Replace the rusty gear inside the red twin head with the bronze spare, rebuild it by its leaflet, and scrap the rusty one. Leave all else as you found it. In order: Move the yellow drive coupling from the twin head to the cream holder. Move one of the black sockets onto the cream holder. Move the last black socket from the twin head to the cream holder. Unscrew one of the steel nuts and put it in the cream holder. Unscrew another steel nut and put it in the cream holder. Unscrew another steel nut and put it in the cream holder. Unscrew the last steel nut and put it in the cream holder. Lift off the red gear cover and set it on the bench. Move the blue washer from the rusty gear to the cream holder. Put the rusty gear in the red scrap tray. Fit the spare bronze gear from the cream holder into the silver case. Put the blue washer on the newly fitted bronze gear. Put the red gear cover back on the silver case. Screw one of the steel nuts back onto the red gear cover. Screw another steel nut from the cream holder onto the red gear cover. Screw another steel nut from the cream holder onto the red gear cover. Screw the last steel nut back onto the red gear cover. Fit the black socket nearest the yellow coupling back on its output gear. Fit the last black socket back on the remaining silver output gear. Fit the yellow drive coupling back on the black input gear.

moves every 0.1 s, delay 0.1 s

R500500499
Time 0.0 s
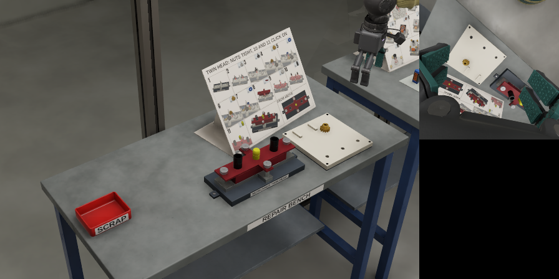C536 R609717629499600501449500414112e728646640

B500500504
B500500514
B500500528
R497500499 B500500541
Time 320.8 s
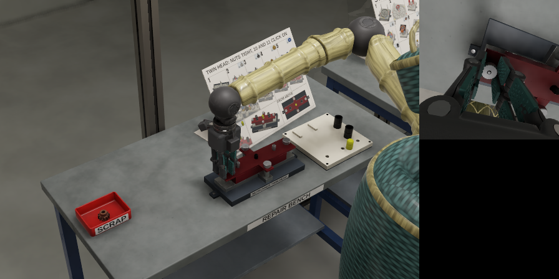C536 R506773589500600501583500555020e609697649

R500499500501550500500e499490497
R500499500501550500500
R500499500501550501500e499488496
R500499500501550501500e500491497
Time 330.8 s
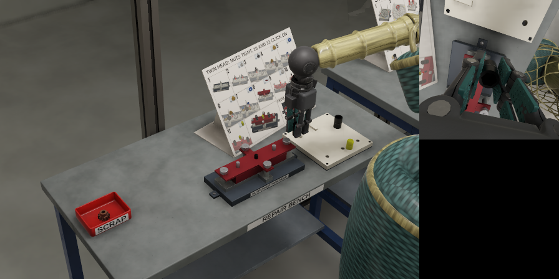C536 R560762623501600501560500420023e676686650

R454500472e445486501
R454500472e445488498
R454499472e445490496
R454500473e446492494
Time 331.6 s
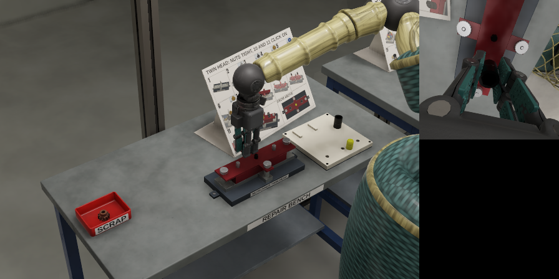C536 R521763599501600501560500420023e627677647

R494511497e491505500
R499511499e498506502
R500512500e498507502
R500514500e497507502
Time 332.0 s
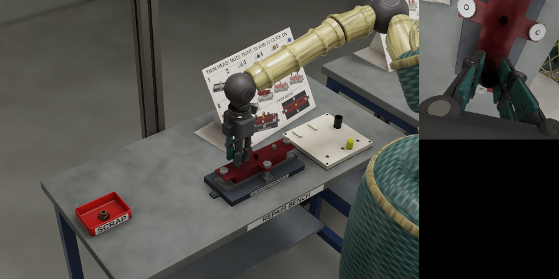C536 R517768596500600501560500420023e622679647

R500515500e497506502
R500511500e497505501
hold
hold
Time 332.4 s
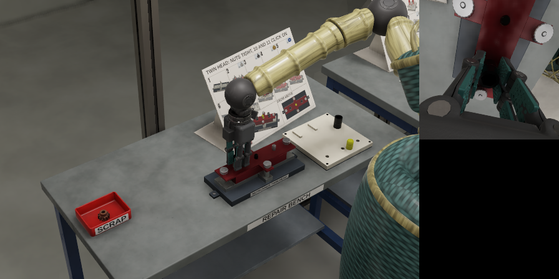C536 R517772597499600501560501420023e621680647

R500503500
R500498500
R500496499
hold
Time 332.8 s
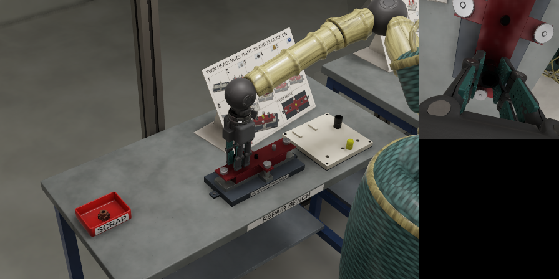C536 R517772597500600500560501420023e621680647

R500496500
hold
R500498500501500500514
hold
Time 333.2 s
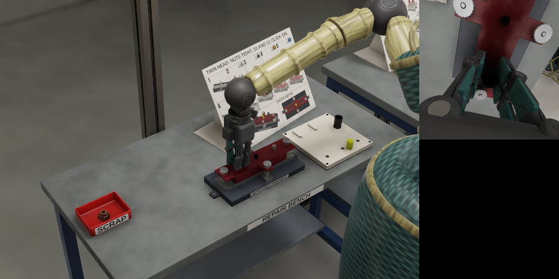C536 R517772597500600500560500420023e621680647

R500498499500500500500
hold
R499499500
R499492499
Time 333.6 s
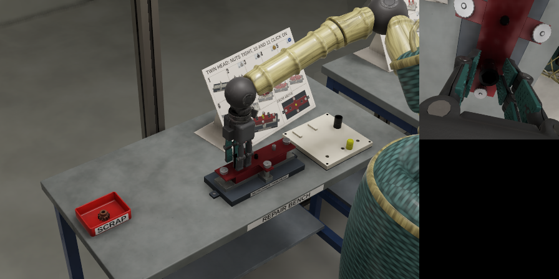C536 R517771597500600501560501420037e621679647

R500484499e504495499
R500480500e506494499
R503482502e507494499
R514488511e520497503
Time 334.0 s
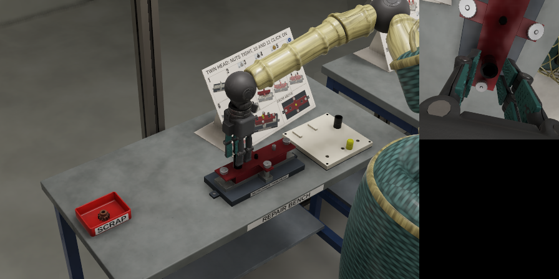C536 R517765597499600501560501420037e622677646

R527494522e535502507
R537498529e546506509
R540500532e550509509
R540500532e551510507
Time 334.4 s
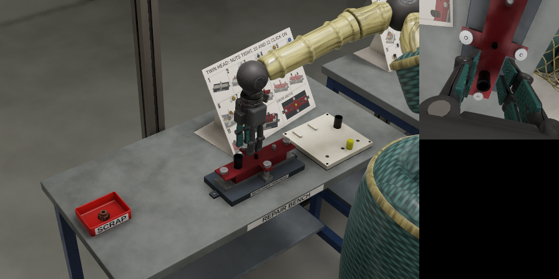C536 R527762605499600501560501420037e637677649

R540500532e552511505
R541500532e551512503
R541500533e550514501
R542500533e551515498
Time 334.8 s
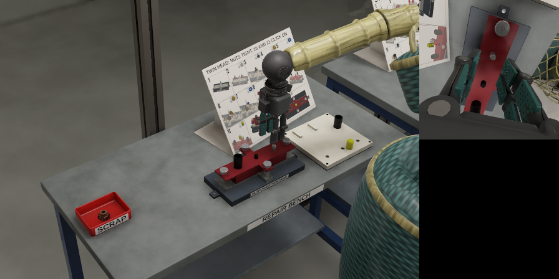C536 R545762619499600501560501420037e660683651

R541500533e549515496
R540500533e548517495
R541500533e546518493
R541501532e545518491
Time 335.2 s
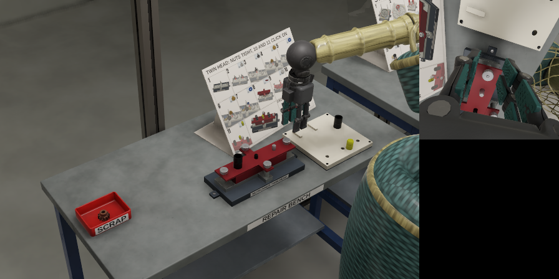C536 R563762634499600501560501420037e682690649

R540500533e542520490
R539500533
R540500533500500499500
R540501532
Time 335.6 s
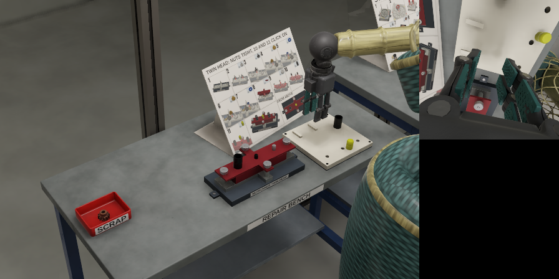C536 R581762648499600501560501420037e702699645

R539503532
R535512529
R529520523
R519527515
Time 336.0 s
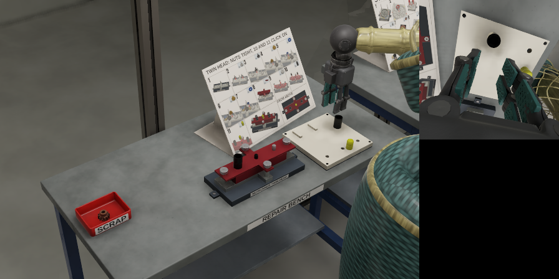C536 R598764662499600500560501420037e717707639

R510527508
R503517502
hold
hold
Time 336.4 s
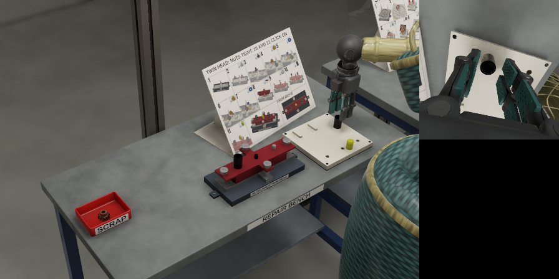C536 R603775666500600500560501420037e721712637

hold
R499500500
hold
R499500500
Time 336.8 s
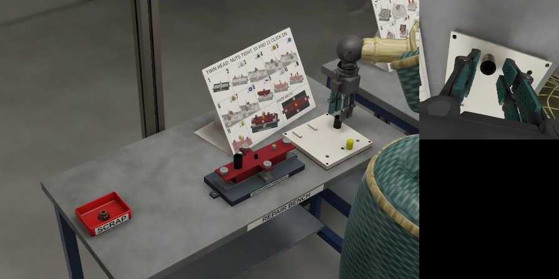C536 R603775666500600501560501420037e721712637

hold
R499500499
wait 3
R499514499e500506501
R498527499
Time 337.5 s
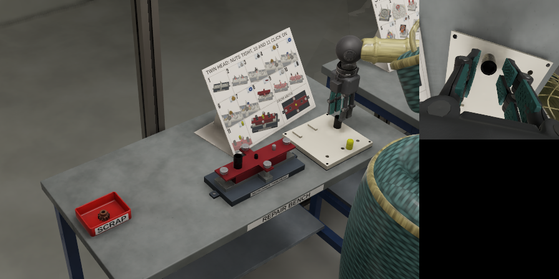C536 R603775666500600501560501420037e720712637

R498524499
R499513500
R500505499
hold
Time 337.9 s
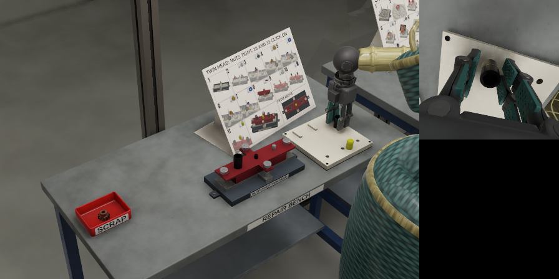C536 R602784666500600501560501420037e719714638

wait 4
R500499499
R500499499
R500499499
hold
hold
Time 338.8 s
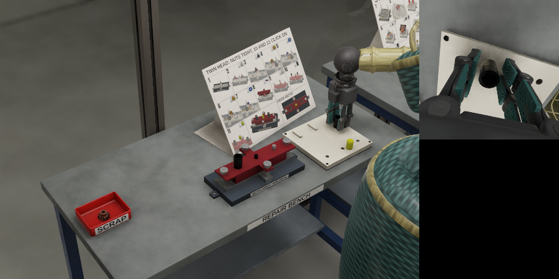C536 R602784666500600501560501420037e720714638

R500499499500500500462
hold
hold
hold
hold
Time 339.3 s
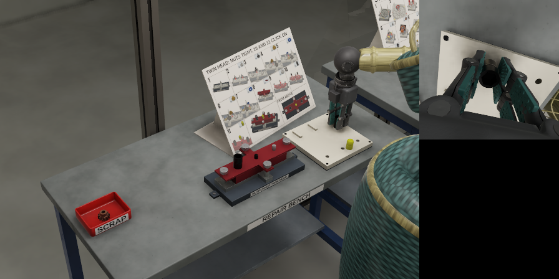C536 R603784666500600501560501420023e720714638

hold
R499494500
R499484500
R498471498
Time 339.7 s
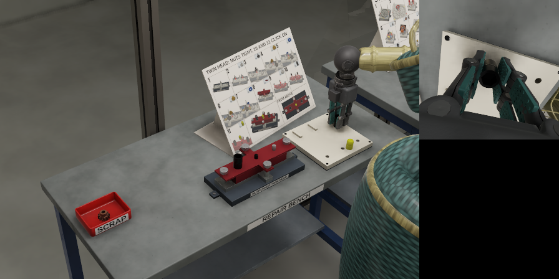C536 R602783666500600501560501420023e720714638

R495459495
R487457489
R477464481
R468476474e476480511
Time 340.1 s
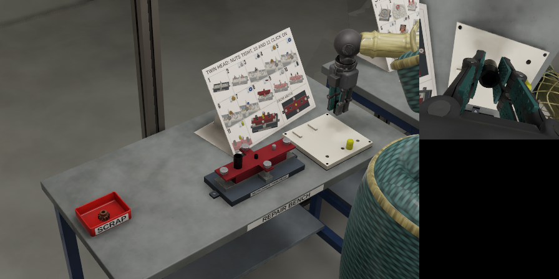C536 R599766663499600501560501420023e719710638

R462487468e468481514
R460496465
R458499465
R458499465
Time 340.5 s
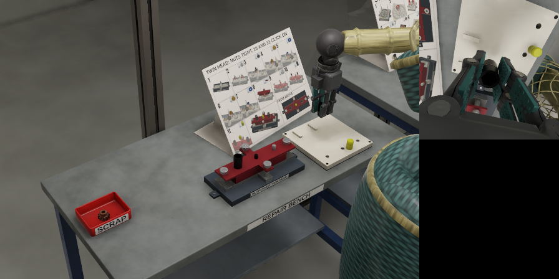C536 R583762649500600501560501420023e705700643

R457499464e456480511
R457499464e454482510
R458500465e452482508
R458500465e452484507
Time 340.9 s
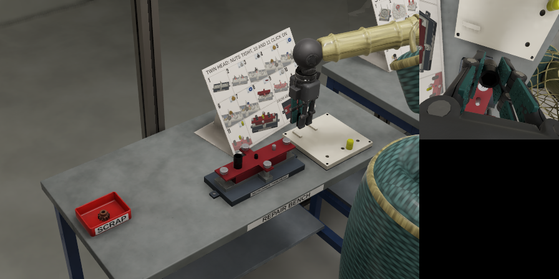C536 R564762634500600501560501420023e685691649

R458501465e449485505
R463505469e454488503
R473511477e465495502
R484513487500500501500
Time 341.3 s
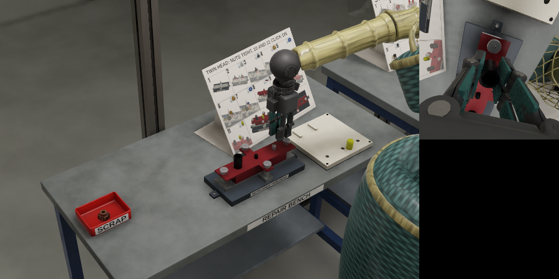C536 R547764620501600501560500420023e664684651

R494512496
R499511500
R501512500
R500513500
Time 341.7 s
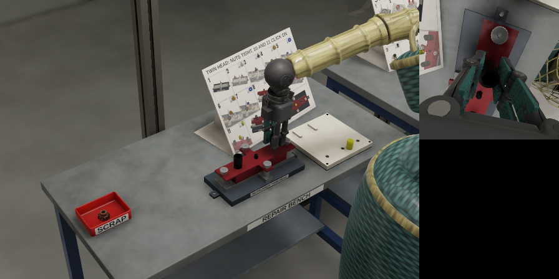C536 R545769618500600501560501420023e658684652

R500514500
R500511500
Re499507502
hold
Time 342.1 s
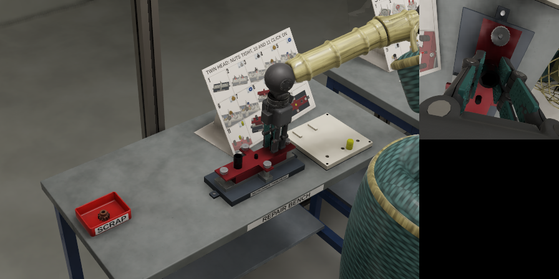C536 R545772618499600501560501420023e657685652

R501509500
R500509500
R500506500
R500500500
R500496500
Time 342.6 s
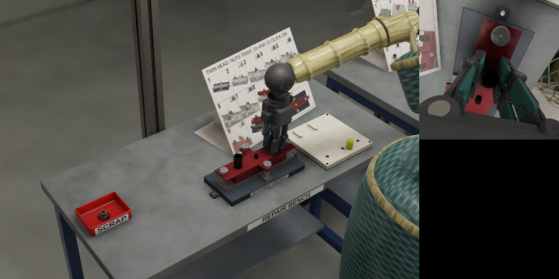C536 R545772618499600501560501420023e657686652

hold
hold
hold
R500497500500500500514
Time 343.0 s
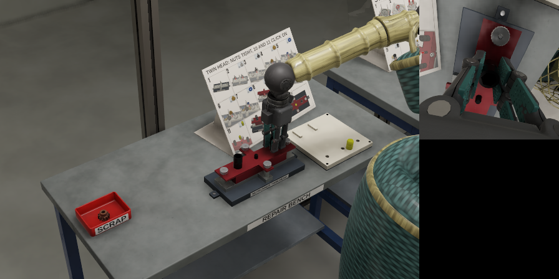C536 R545772618500600501560501420023e657686652

hold
hold
hold
hold
hold
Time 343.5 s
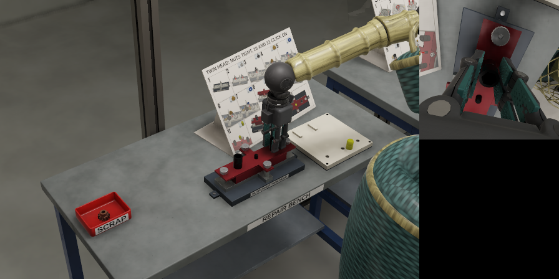C536 R545771618499600501560501420035e658686652

R500499499
R500492499
R500484499
R500480499e503494498
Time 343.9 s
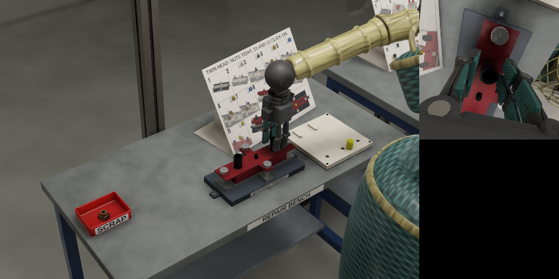C536 R545768618500600501560501420037e658685652

R501481500e504495498
R510485503e513498498
R520489506e524502498
R533493510e538507497
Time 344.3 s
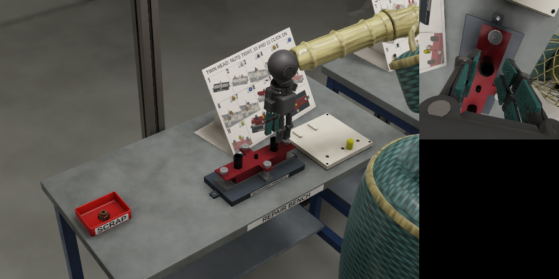C536 R548761619500600501560501420037e661682651

R543497512e549513496
R547499513e552516494
R547500514e553518492
R546500513e552521490
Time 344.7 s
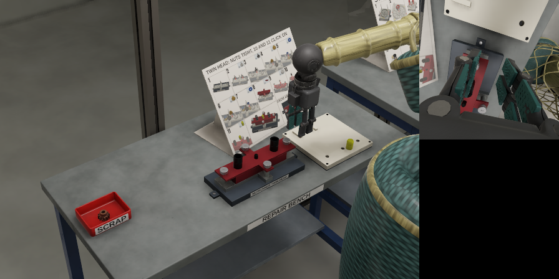C536 R566760624499600501560501420037e681687649

R547500513e551523487
R547500513e550525485
R547501514e550529483
R547503514
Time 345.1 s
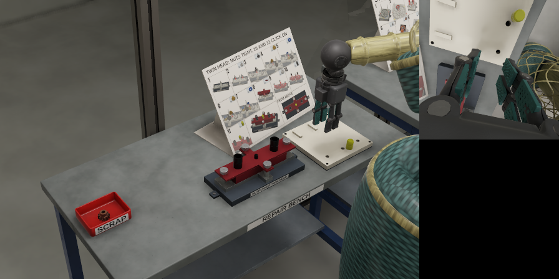C536 R587760630499600501560501420037e705698643

R545508513
R538517510
R528527508
R516530505
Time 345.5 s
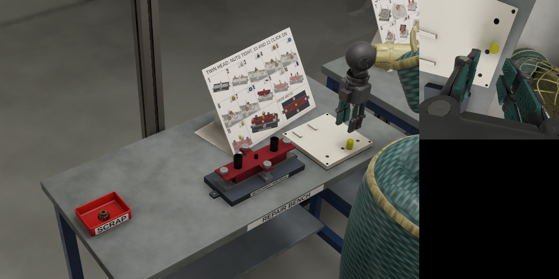C536 R605765635499600501560501420037e725712634

R508528502
R503516500
hold
R499500499
